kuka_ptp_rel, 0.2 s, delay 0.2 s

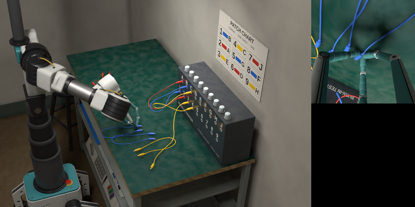R joints 82 51 -123 138 31 -80 16, 459 -177 8, 41 -11 -91, 9 99 -8, 5, tips 0 -15 197, 2 4 195, -6 3 198. Torso joints 359. Base. Camera -79 -1931 1489, 28 76 -59, 94 -35 0

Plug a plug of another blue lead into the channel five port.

PTP_REL {A1 6.11, A2 1.64, A3 1.58, A4 2.68, A5 6.91, A6 -1.36, A7 -4.00}
GRIP(7.7)
SET_thumb({thumb_x 0.0, thumb_y -3.3, thumb_z 0.9})
SET_index({index_x 3.4, index_y 2.2, index_z 2.1})
SET_middle({middle_x -3.7, middle_y 2.2, middle_z 2.2})
SET_torso({t1 1.2})
